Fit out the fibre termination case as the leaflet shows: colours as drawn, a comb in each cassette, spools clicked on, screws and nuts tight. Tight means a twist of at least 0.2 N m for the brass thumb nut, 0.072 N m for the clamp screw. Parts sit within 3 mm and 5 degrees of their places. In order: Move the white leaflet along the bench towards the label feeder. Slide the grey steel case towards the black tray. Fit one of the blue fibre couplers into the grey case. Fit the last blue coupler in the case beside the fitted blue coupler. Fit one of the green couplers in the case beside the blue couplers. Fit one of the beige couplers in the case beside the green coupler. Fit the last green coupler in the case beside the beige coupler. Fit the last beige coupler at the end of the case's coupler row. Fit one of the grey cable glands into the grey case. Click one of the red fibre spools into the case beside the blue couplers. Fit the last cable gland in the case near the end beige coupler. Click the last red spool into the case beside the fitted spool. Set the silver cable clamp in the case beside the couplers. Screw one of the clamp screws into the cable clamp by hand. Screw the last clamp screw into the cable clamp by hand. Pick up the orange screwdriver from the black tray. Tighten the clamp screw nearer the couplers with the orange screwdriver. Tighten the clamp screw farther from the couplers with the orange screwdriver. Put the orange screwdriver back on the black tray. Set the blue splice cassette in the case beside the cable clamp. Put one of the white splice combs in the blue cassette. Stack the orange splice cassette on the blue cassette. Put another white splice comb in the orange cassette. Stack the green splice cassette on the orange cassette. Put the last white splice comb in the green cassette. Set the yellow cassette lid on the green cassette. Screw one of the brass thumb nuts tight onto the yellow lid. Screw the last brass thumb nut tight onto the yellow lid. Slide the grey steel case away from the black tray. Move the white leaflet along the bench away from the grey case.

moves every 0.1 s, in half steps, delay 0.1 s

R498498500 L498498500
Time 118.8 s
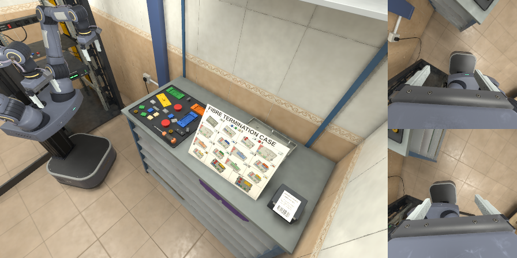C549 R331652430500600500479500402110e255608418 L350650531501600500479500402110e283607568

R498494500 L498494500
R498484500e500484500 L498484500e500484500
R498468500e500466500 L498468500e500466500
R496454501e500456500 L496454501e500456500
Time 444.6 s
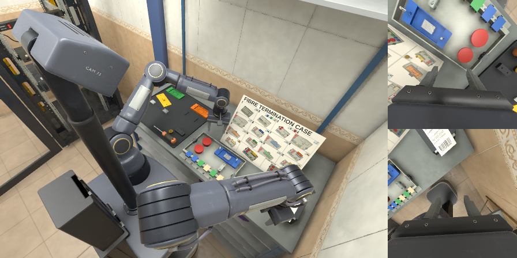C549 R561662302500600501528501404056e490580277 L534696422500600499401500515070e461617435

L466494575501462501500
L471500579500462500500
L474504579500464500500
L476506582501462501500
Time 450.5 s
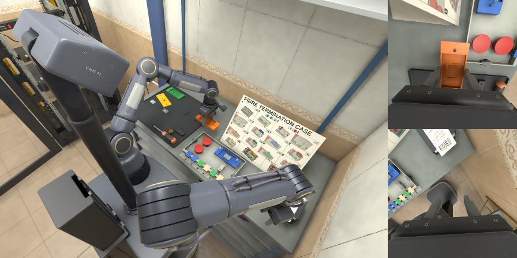C549 R561662302500600500528500404056e490580277 L525700439500600501432501426057e452614438

L517498391
L523498394
L532500396
L547500402e563512464
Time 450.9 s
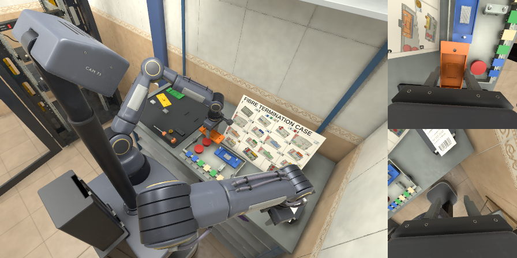C549 R561662302500600500528500404056e490580277 L530700416500600500432501426057e459610431

L558500410e568522461
L567500423500500500500e570526457
L570500432
L554506453
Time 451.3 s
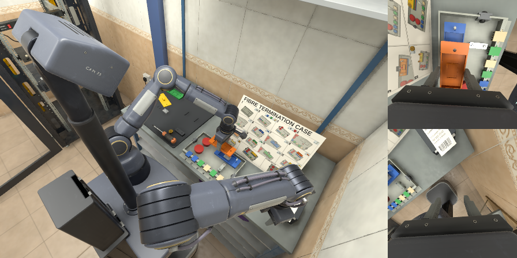C549 R561662302500600500528500404056e490580277 L542701399500600500432500426057e473614422

L533512471
L513508487
L503500497
hold
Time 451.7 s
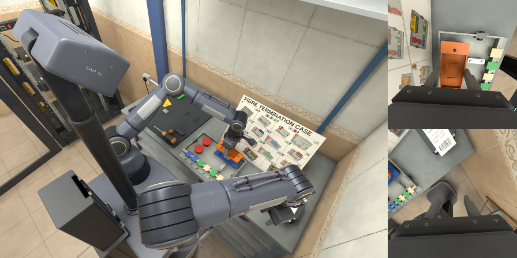C549 R561662302500600501528500404056e490580277 L551703391500600500432500426057e481618416

L497498500
hold
hold
L496498501
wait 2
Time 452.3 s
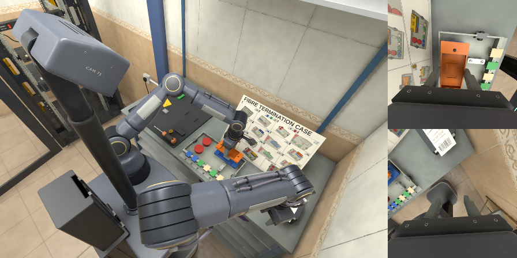C549 R561662302500600501528501404056e490580277 L551703391500600500432500426057e481618416

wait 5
L497500500499500499500
L496500501496500499500
L496500501
L497502500497500500500
